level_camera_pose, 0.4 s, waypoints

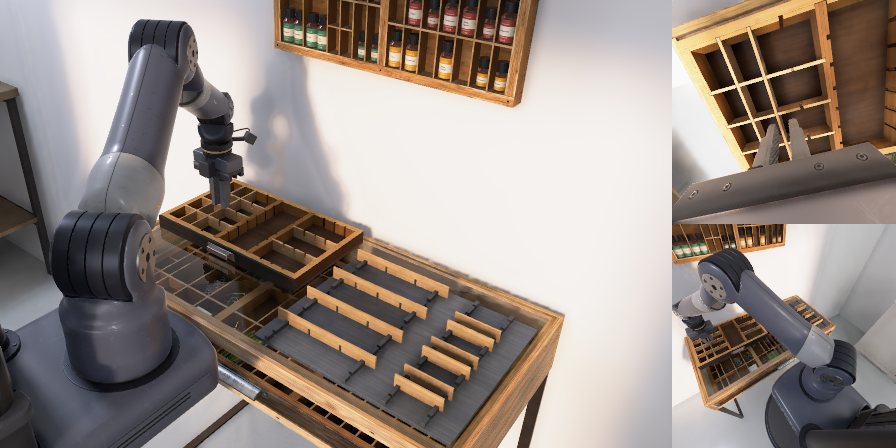R -246 723 1312, 0 100 -1, 81 0 -59, 17. Base. Camera 780, 1 51 86, 100 -3 0
R438681578500600499581500441017 B500500500

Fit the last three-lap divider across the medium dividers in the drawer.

R467679555500600499599500486017
